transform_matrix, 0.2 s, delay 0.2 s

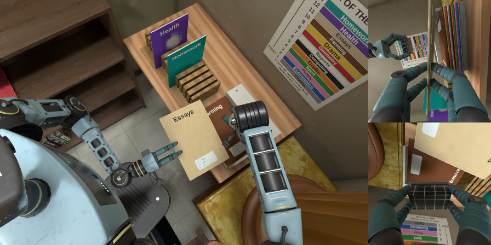R 547 -207 1034, 27 0 -96, 1 100 0, 67, tips 18 -41 132, 19 42 132, -19 42 132, -19 -41 132. L 363 -83 919, 94 -35 1, 8 20 -98, 0, tips 19 7 130, 19 -8 130, -19 -9 131, -19 7 130. Base. Camera 246 -188 1724, 25 18 -95, 65 -76 3
right matrix: -0.962 0.010 0.273 0.547 0.010 1.000 -0.004 -0.207 -0.273 -0.001 -0.962 1.034; gripper: 0.067; thumb: 0.018 -0.041 0.132; index: 0.019 0.042 0.132; middle: -0.019 0.042 0.132; ring: -0.019 -0.041 0.132
left matrix: -0.336 0.080 0.939 0.363 -0.916 0.203 -0.345 -0.083 -0.218 -0.976 0.005 0.919; gripper: 0.000; thumb: 0.019 0.007 0.130; index: 0.019 -0.008 0.130; middle: -0.019 -0.009 0.131; ring: -0.019 0.007 0.130
base: 0.000 0.000 0.000

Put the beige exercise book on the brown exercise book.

right matrix: -0.962 0.010 0.273 0.547 0.010 1.000 -0.003 -0.207 -0.273 -0.001 -0.962 1.034; gripper: 0.052; thumb: 0.018 -0.023 0.130; index: 0.018 0.010 0.126; middle: -0.018 0.010 0.126; ring: -0.018 -0.010 0.126
left matrix: -0.276 0.012 0.961 0.446 -0.961 0.023 -0.276 -0.129 -0.026 -1.000 0.005 0.920; thumb: 0.019 -0.012 0.119; index: 0.019 0.022 0.109; middle: -0.019 0.023 0.109; ring: -0.019 -0.024 0.109
